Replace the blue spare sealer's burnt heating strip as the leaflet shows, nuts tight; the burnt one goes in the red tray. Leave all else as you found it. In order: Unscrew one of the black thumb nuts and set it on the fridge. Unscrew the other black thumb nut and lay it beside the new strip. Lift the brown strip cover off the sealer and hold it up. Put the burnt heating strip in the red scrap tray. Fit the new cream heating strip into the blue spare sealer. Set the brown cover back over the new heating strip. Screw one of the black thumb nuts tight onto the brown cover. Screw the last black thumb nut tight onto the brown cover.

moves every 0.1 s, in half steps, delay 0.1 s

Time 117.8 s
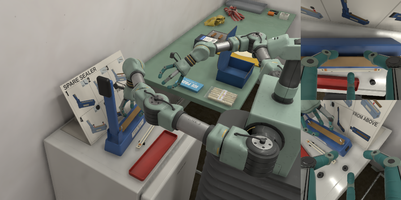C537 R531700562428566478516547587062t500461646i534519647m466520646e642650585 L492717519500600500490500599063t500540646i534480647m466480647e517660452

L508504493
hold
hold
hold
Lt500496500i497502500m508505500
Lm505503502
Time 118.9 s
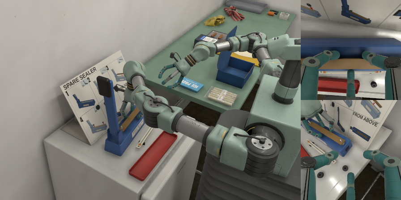C537 R531700562428566478515547587062t500461646i534519647m466520646e642650585 L493718518500600500490500599052t500536646i531482647m474485649e516660451

Lm508505499
Lm508505499
Li499500500m508505499
Lt500499501m509505498
Lt500498501i497499499m509505497
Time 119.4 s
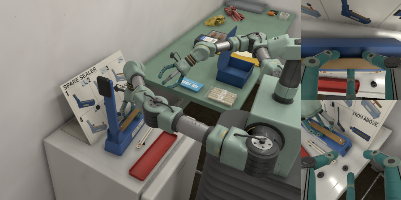C537 R531700562428566478515547587062t500461646i534519647m466520646e642650585 L493718518500600500490500599047t500536646i532483647m481489650e516660451

Lt500497501m509505497
Lt500496500i496498499
Lt500496499i495498499
hold
hold
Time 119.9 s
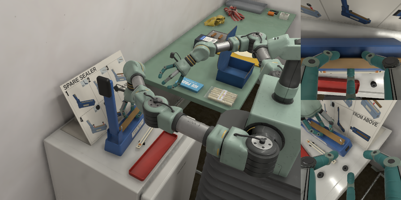C537 R531700562428566478515547587062t500461646i534519647m466520646e642650585 L493718518500600500490500599046t500535647i531482646m481489650e516660451

L503498495
hold
hold
L503496495
L502492496
L502486496
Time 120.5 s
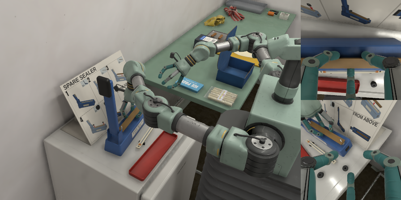C537 R531700562428566478515547587062t500461646i534519647m466520646e642650585 L493718518500600500490500599046t500535647i531482646m481489650e516660451

L502480496
L502476496
L502472496
L503472495
L503472495
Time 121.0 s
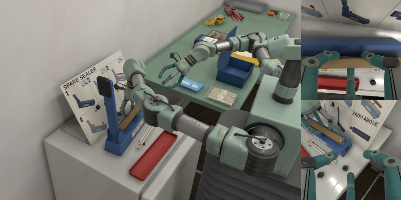C537 R531700562428566478515547587062t500461646i534519647m466520646e642650585 L493715518500600500490500599046t500535647i531482646m481488650e516658451

L503474495
L502476496
L502482496
hold
hold
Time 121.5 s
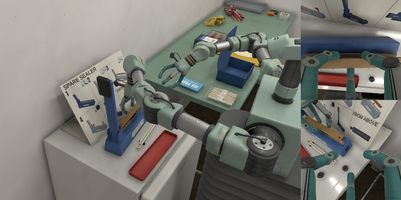C537 R531700562428566478515547587062t500461646i534519647m466520646e642650585 L493711518500600500490500599046t500535647i531482646m481488650e516655451

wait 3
L503496495
hold
hold
L503496495
hold
hold
Rt500494500i505503500m504498500
Rm503498501
hold
